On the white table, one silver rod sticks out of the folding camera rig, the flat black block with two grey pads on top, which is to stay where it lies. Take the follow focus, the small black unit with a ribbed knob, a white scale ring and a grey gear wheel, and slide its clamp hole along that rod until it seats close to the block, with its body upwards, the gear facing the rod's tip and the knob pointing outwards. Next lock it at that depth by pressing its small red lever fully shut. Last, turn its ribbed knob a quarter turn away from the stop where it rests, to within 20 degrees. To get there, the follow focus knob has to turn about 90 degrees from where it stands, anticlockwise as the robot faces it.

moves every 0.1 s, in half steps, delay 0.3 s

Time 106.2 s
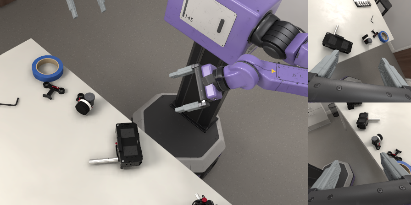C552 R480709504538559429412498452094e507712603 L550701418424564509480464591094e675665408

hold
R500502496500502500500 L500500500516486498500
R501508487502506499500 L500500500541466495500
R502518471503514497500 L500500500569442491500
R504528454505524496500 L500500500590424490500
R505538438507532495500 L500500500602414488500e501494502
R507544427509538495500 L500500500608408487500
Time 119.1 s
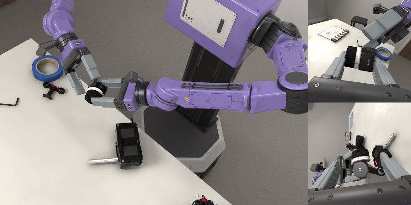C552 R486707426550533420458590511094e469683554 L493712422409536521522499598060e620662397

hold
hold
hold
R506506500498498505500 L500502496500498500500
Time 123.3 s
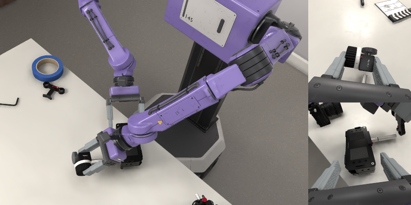C552 R519751417515553417402500483094e471695533 L488746380427565478470498595060e591658412

R500498500500500500460
R500498500500500500460
R500500500500500500460
R500500500500498500490
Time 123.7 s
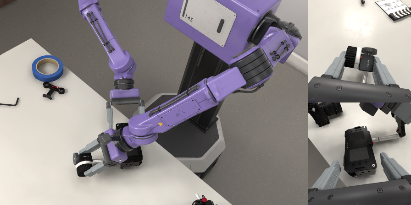C552 R520752416515553417402500483094e472696531 L489747380427565478470498595060e592659411

R500500500500498500490
R502500499500500500490
R502500499500500500500
hold
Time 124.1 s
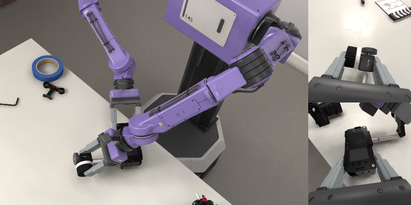C552 R519752416515553417402500482070e472696531 L489747380427565478470498595060e592659411

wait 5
L502498499
hold
hold
hold
L507500502
L512502504
L514502503
L511502502
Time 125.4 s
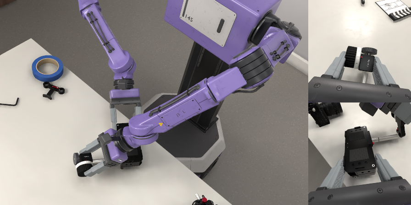C552 R520752416515553417402500483070e472696531 L489747380427565478470498595060e592659411

L508502504
L505502502
L503502503
L501504504502502495500
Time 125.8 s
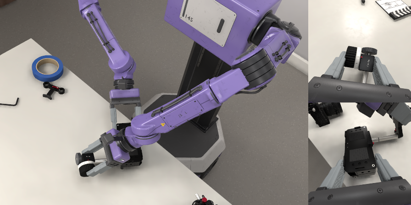C552 R520752416515553417402500483070e472696531 L491748380427565478470498595060e593658410

L494506502504510482500
L487508500506516470500
L479506501507520461500
L477506502504520460500
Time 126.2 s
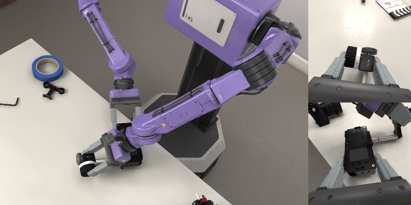C552 R520752416515553417402500483070e472696531 L491748380427565478469498595060e594659409

R500500500 L483504500502514471500
L490500497501508485500
L499498496
L503496497
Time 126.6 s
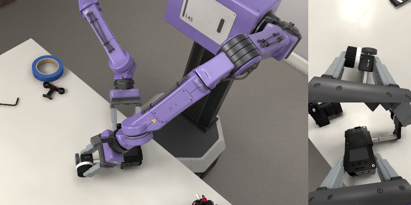C552 R520752416515553417401500483070e472696531 L488749380442580489480499598060e580659423

L507496502
L508496504
L508498504
hold
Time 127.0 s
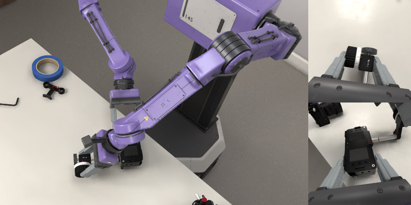C552 R520752416515553417402500482070e472696531 L488749380445583490482500598060e579659423

L503498503
hold
hold
L511498502
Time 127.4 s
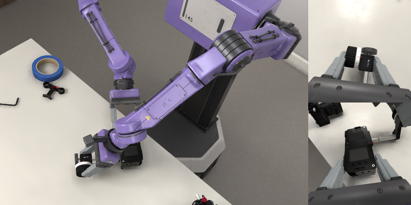C552 R520752416515553417402500482070e472696531 L489749380444583490482500598060e579658423

L523498504
L539498507
L548498510
L557498511
L562500513
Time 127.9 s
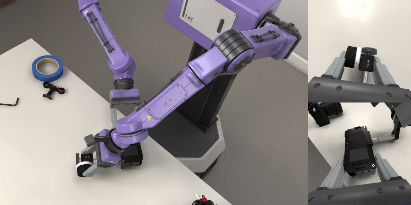C552 R520752416515553417402500482070e472696531 L491749381444582490482500598060e581656423

L561498514
L558498513
L548500510
L540500509
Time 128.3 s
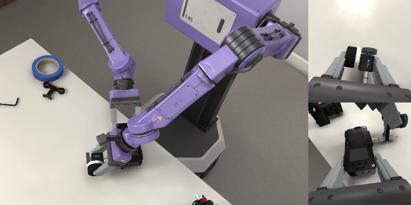C552 R520752416515553417402500482070e472696531 L500749382444582489482501598060e587649420

L531498508
L524498506
L517498504
L511500502
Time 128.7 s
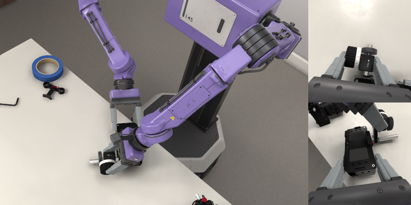C552 R520752416515553417402500482070e472696531 L507749384444582490482500598060e592646418

hold
hold
L503500503
L501500502502502499510
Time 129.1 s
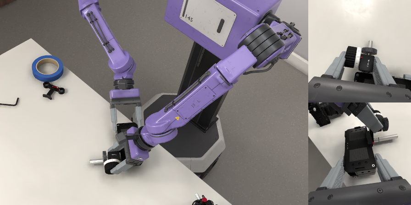C552 R520752416516553417402500482070e472696531 L510749384444582489482500598060e594645417

hold
L498498501
hold
hold
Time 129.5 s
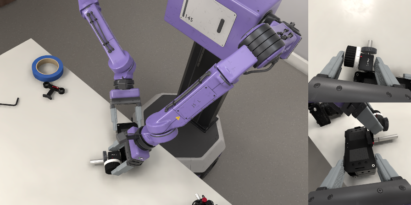C552 R520752416516553417402500482070e472696531 L510749384444582490482500598070e594645417

L499500498
hold
hold
hold
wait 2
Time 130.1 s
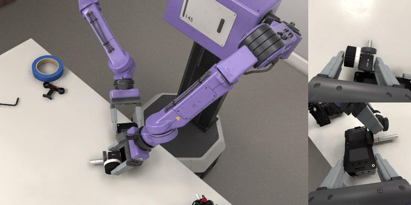C552 R520752416516553417402500482070e472696531 L510749384444583490482500598070e594645417

L498500501
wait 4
L504494499498502501524
L506484500494506502500
L512472498491512505500
L516464496488518509500
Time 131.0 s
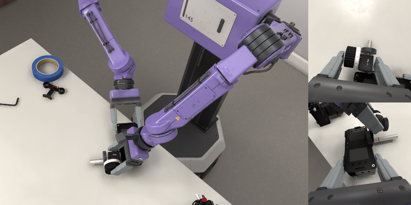C552 R520752416516553417402500482070e472696531 L510749384444583490482500598070e594645417

L517464489483524511500
L515470484480530514500
L512478481476534515500
L509486478475536518500
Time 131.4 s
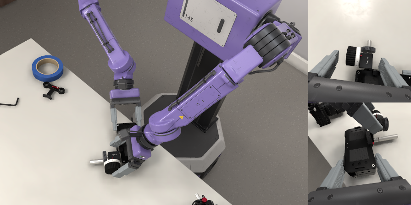C552 R520752416516553417402500482070e472696531 L511746384442581490487503599094e598643415

L507488478473538519500
L507490478473538519500
L505490479473540519500
L505492479473540519500
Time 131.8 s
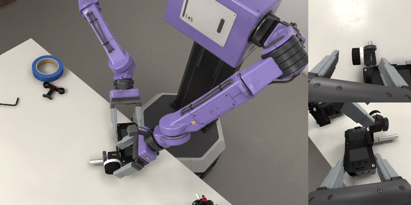C552 R520752416516553417402500482070e472696531 L513741381433574492507518598094e612647405

L502496478473540519500
L502498478473538519500
L502498478475538518500
L503498480475538518500
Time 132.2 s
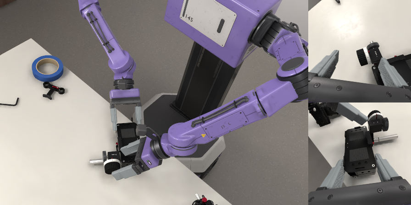C552 R520752416516553417402500482070e472696531 L514740378425566496524532592094e621654399

L502500482473538519500
L501504485473538519500
L498508490473538519500
Re500500500 L495512493473538519500e511578496
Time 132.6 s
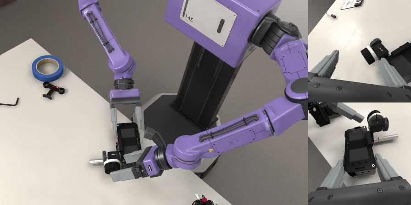C552 R520752416515553417402500482070e472696531 L514739374418558505540550577094e630669394

L493518498473538519500
L492520501473538519500
L488520507473538519500
L481516513473540519500
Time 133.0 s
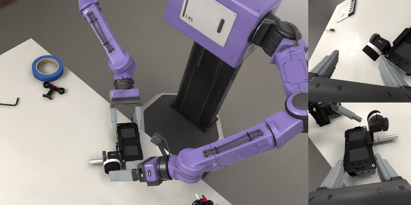C552 R520752416515553417402500482070e472696531 L514741372415551515549565558094e632681393

L475512518475540518500
L470510522475538518500
L469510524475536518500
L469510524477534517500
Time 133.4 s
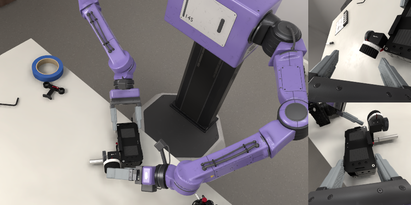C552 R520752416515553417402500482070e472696531 L512744373415546525552576538094e630688393

L475508520480528514500
L482506515486520509500
L490502508491512505500
hold
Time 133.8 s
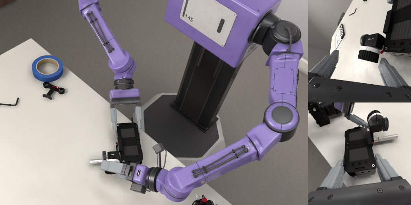C552 R520752416515553417402500482070e472696531 L507745377417541538549586513094e620695396

hold
L500500500
hold
hold
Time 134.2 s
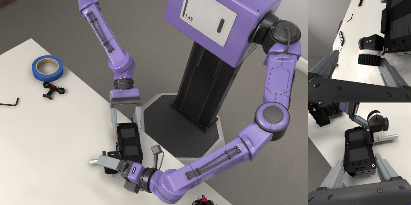C552 R520752416515553417402500482070e472696531 L505746379419540542547588505094e618696396

L494502502
L489506504502500499500
L482510509
L476512511
L476512511503502501500
L480510510
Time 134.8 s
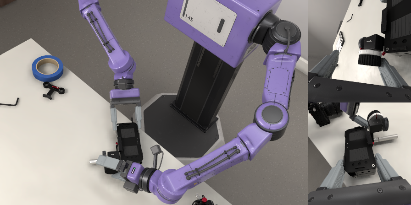C552 R520752416515553417402500482070e472696531 L504747379419540542547588505094e616697397

L491508510
L498504511502500499500
L506500511
L511498507
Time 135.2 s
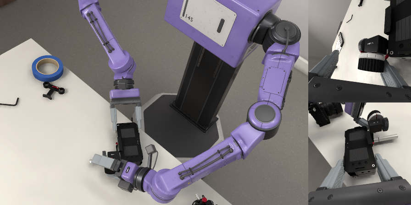C552 R520752416515553417402500482070e472696531 L501748381419540544546588506094e612699399

L515498505
L517498504
L517498500
L517498500
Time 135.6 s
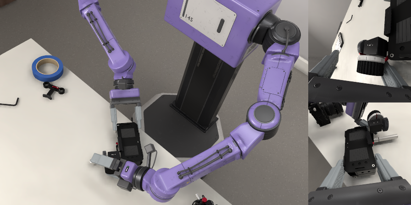C552 R520752416516553417402500481070e472695531 L501749382419539543546588506094e614698398

L519498499
L520498501
L516498503
L512496504
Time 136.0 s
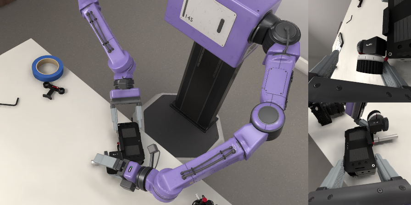C552 R520752417517553417402500480070e472695531 L503749381419539543546589506094e616698397

L508498505
L506498504
L499498496
L492498490
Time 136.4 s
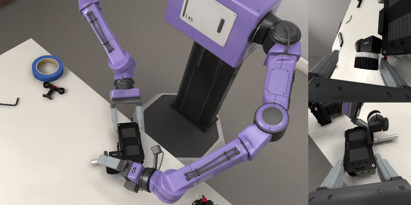C552 R520752416517553417402500480070e472695531 L505748381419539543546589506094e618698397

L491500488
hold
hold
L500500500
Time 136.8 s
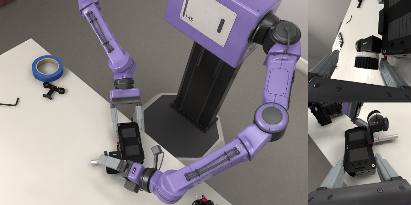C552 R520752416516553417402500481070e472695531 L505748380419539544546588506094e617698397

hold
hold
L500500500499498496500
L504502499498494490500
L507504497499490479500
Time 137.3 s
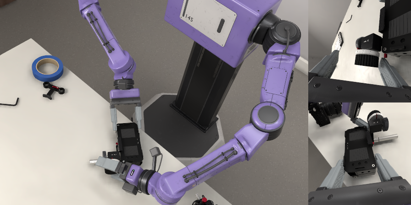C552 R520752416515553417402500482070e472696531 L505748379419539544547588507094e615698397

L509504497498488471500
L513506495497486463500
L513508495497484458500
L516508496497482456500
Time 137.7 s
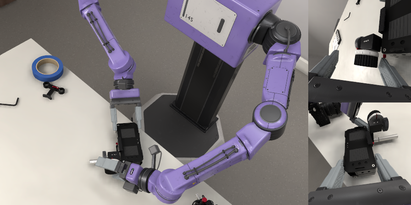C552 R520752416515553417402500482070e472696531 L505749379421545541552585508094e616696397

L516506496496482455500e483436500
L513506495494484455500
L511504494493486453470
L507502495491488454500
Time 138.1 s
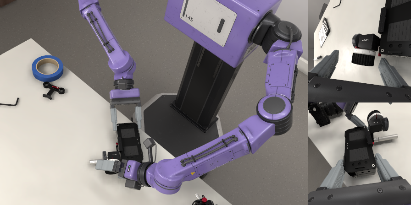C552 R520752416515553417402500482070e472696531 L507750378430563534569571512094e616686395

L505500496491490452500
L504500499491492452500
L503500497491494452500
L501500497491496452500
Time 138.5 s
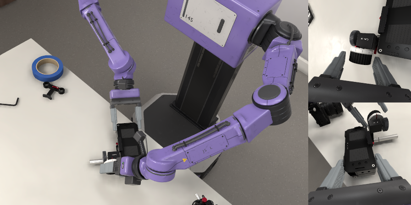C552 R520752416515553417402500482070e472696531 L509751377446580526584552516064e610677397

L501500497491496452500
L502502499491498454500
L503502501493498458500
L501500502494498466500
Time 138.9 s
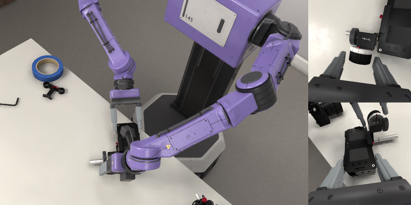C552 R520752416515553417402500482070e472696531 L510751377471594519595526517064e595672405

L501500502497498475500
L501500502499500485500
hold
hold
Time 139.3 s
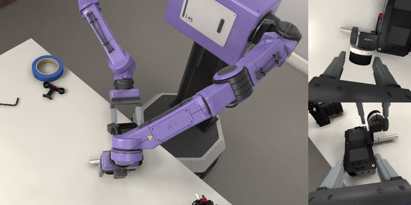C552 R520752416515553417402500482070e472696531 L510751377491598516598506518064e583679413

hold
hold
L500500500500500500480
hold
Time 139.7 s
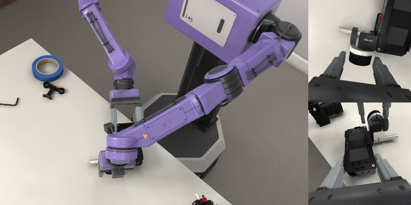C552 R520752416515553417402500482070e472696531 L510751377494599516598503518064e581682416

hold
hold
L500500500498500501500
L497500499496500508496
L497500499496498517500
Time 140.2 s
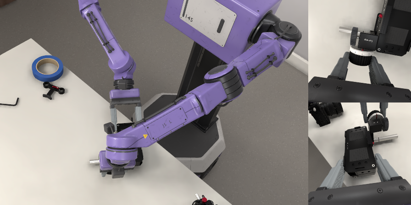C552 R520752416515553417402500482070e472696531 L510751377494599516598503518046e581682416

L499498498491498529500
L499498498491498540500
L499498498490498547500e594434444
L499498498491498550500
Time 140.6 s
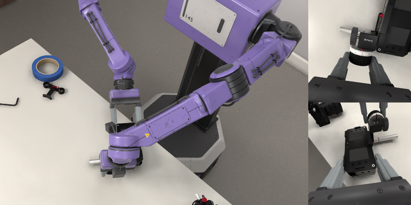C552 R520752416515553417402500482070e472696531 L510751377487598513598511518047e586675411

L500498500491500550500
L500496500491500550500
L500496500491500550500
L500496500493500550500
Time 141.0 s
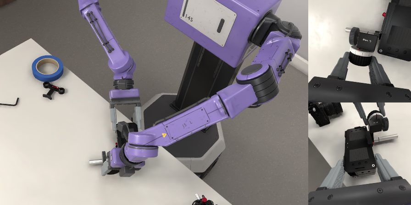C552 R519752416515553417402500482070e472696531 L509751377461592507591537518046e601665403

L500498500493500550500
L500498500493500550500
L500498500491500550500
L498498501491500550500
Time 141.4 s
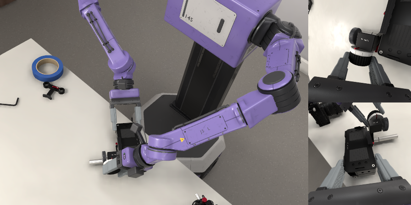C552 R520752416515553417402500482070e472696531 L509751377439580503579559516046e611665399

L498498501491500550500
L498496501493500550500
L500496500492500548500
L500496500492500548500
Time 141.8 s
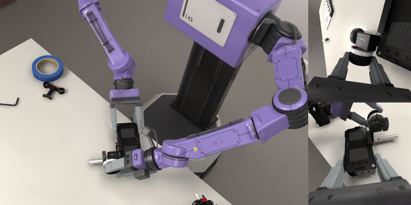C552 R520752416515554417402500482070e472696531 L509750377417556499556582511046e626680393

L502496499490500548500e555686563
L504498499491500550500
L506500498493498543500
L507500495494498536517
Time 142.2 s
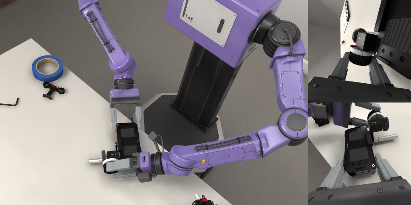C552 R519752416514554417401500483070e472696531 L508749377405532497532595507046e638706398

L507502495496498523500
hold
hold
hold
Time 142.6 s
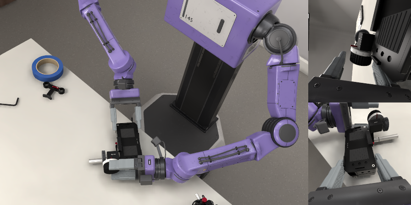C552 R520752416515554417402500483070e472696531 L508749377401512496512599503063e640725408

hold
R502500499498500501520
hold
hold
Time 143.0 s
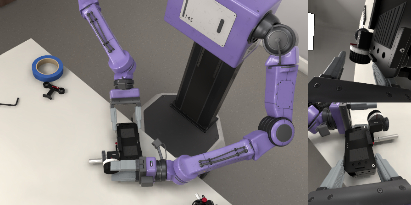C552 R520752416515554417402500483070e472696531 L509749376400509496509600502063e639730412

hold
R498498501 L504500499501500497500
R497496503 L509498497500500496500
R498492505 L519496493503500490500
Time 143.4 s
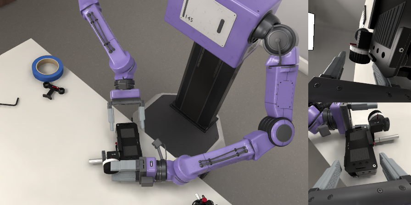C552 R520752416515553417402500483090e472696531 L509749376400509496509600503063e639730412

R497486510 L528492490504502483500
R499480513 L532486488508506476500
R498476518 L532478488510508469500
R496470523 L526472490513512465500
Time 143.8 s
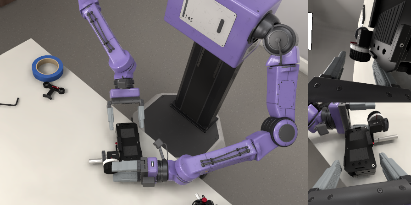C552 R519751417515553416402500483090e471696532 L511749376401513496513599504063e642726409

R495462527 L521468492514514463500
R495454532 L519466493517516460500
R494448534 L515462494517518460500
R494446536 L516460496517518460500
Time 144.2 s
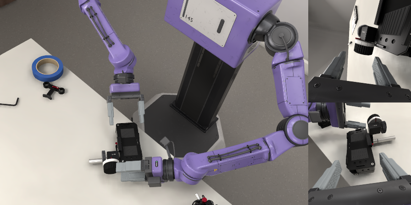C552 R519746420514553416401500483090e470692535 L515745374405531503531595509063e645707399

R494446536 L514460497517518460500
R495448532 L515462499515516460500
R495454527 L512462498516516462500
R496462523 L512468498513514467500
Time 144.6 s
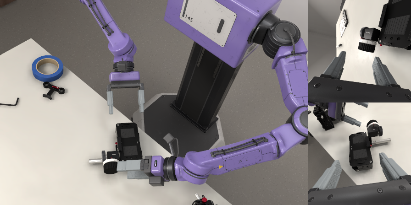C552 R518739425515553416402500483090e469688540 L518740373413548514549586513063e642695395

R497474516 L508474499510512475500
R498484511 L506482500507508485500
hold
R501496502
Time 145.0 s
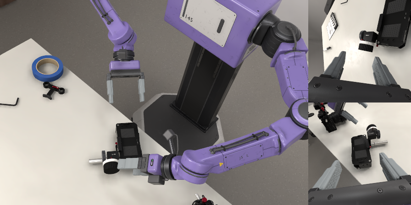C552 R517732430514553416401500483090e468683546 L520734373426562526567573515063e636686393

hold
hold
hold
hold
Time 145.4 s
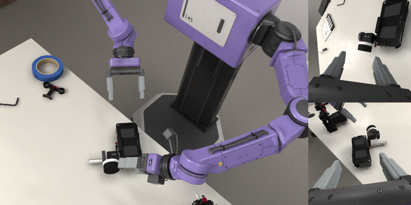C552 R517730431515553416402500483090e468681547 L520732373430565529571569514063e634684393

hold
hold
hold
hold
